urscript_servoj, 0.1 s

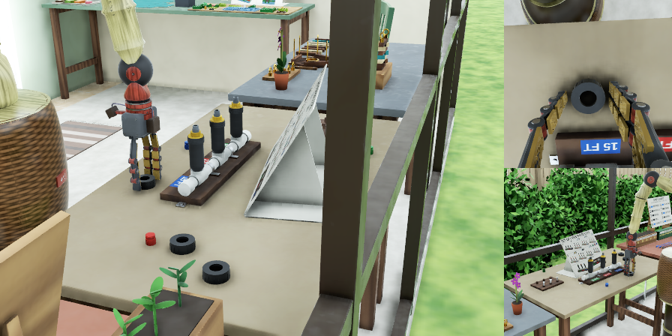R joints -7 9 53 107 -1 10 23, 398 46 24, 0 0 -100, 27 96 0, 68. Torso joints 278. Base. Camera 797 -1336 633, -8 92 -38, 100 9 -1
servoj([-0.1251, 0.1590, 0.9230, 1.8748, -0.0089, 0.1827, 0.4065])
rq_move(124)
set_torso([0.278])
set_base([0.000, 0.000, 0.0000])

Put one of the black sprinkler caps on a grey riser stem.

rq_move(174)
set_base([0.000, 0.000, -0.0001])
